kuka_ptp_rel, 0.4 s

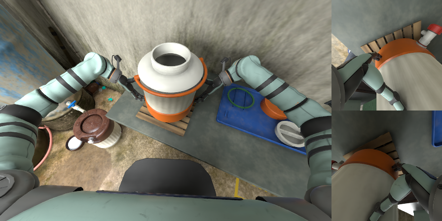R joints 50 55 -39 95 138 -86 156, 487 -111 947, -1 100 -6, -24 -6 -97, 81, tips 12 -32 88, 18 110 89, 3 110 90. L joints 51 57 -41 95 140 -84 154, 486 116 947, -1 -100 -5, 24 -6 97, 81, tips 13 32 89, 18 -110 90, 4 -111 91. Torso joints 232. Base. Camera 140 3 1339, 50 3 -87, 4 -100 -1

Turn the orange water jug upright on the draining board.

R: PTP_REL {A1 -1.24, A2 -1.34, A3 -0.66, A4 -1.62, A5 -1.00, A6 0.41, A7 -2.12}
R: GRIP(80.2)
R: SET_thumb({thumb_x 0.4, thumb_y 0.0, thumb_z 0.9})
R: SET_middle({middle_x 1.2, middle_y 0.3, middle_z 0.4})
L: PTP_REL {A1 -1.00, A2 -1.09, A3 -0.79, A4 -1.57, A5 -0.91, A6 0.09, A7 -1.71}
L: SET_index({index_x -0.7, index_y -0.6, index_z -1.0})
